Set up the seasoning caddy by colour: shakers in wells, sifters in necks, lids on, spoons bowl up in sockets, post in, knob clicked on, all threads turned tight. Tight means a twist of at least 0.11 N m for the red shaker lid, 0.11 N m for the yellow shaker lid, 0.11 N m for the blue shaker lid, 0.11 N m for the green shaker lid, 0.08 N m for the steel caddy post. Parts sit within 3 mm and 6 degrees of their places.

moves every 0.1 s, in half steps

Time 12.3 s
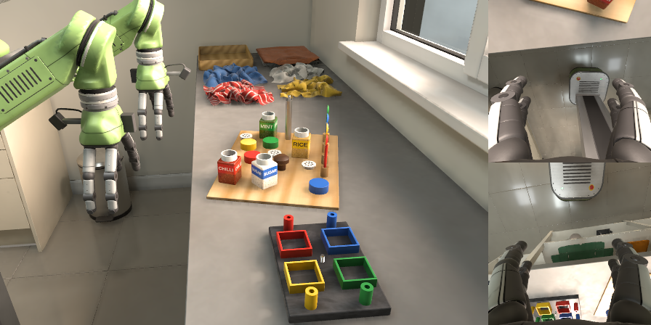C527 R438594410500600500503500600126t518426647i518574647m482574647r482426647e370559384 L443594485500600500497500400126t518574647i518426647m482426647r482574647e371559479

R498498499 L498498501t500499500i500501500m500501500r500499500
L510498506500502500500t500494500i500506500m500506500r500494500
R498500501 L529498517500506500500t500488500i500512500m500512500r500488500
L550496540500512500500t500489500i500512500m500511500r500488500
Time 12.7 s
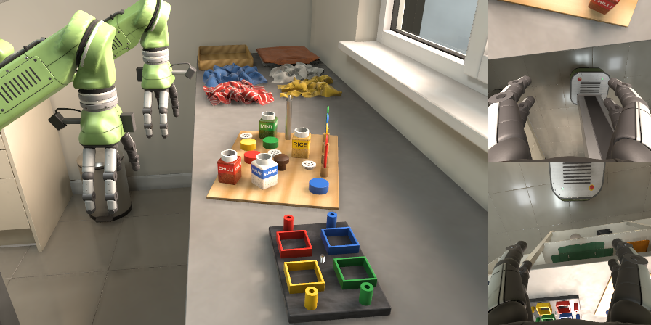C527 R437594410500600500503500600126t518426647i518574647m482574647r482426647e370559384 L448594488500600500494500400113t518565647i518435647m482435647r482565647e375559480

L566492569499516498500t500491500i500511500m500511500r500489500
L559488596499522498500t500494500i500510500m500510500r500490500
L538484618502528499500t500495500i500504500m500504500r500496500
L512482629501532498500t500495500i500504500m500504500r500496500
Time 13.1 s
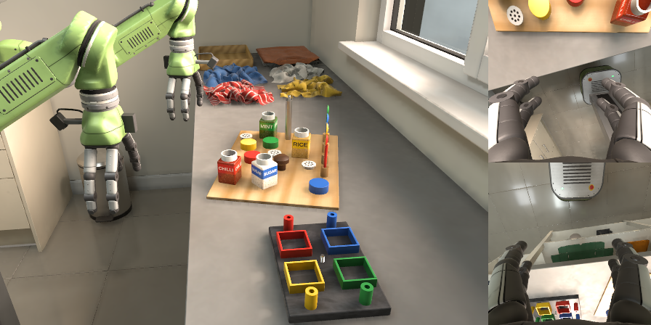C527 R438594410500600500503500600126t518426647i518574647m482574647r482426647e370559384 L459592509499600499476499403095t518556647i518445647m482445647r482555647e389557486

L494480630501532498500t500500501i500508500m500508500r500492500
L477480630501534498500t500485501i500530498m500531498r500470498
L466480627502536499500t500499500i500499500m500500499r500500499
L450482621502536499500t500500499i500492500m500492500r500508500
